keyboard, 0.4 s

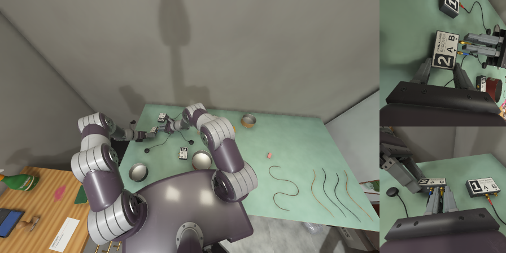R -215 784 517, -84 50 22, 18 -12 98, 14. L -285 806 460, 55 74 38, 84 -50 -22, 54. Base. Camera 846, 0 83 56, 100 0 0

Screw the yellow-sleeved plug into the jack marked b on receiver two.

R> a2 f1 i40 q24 l10 L> x10
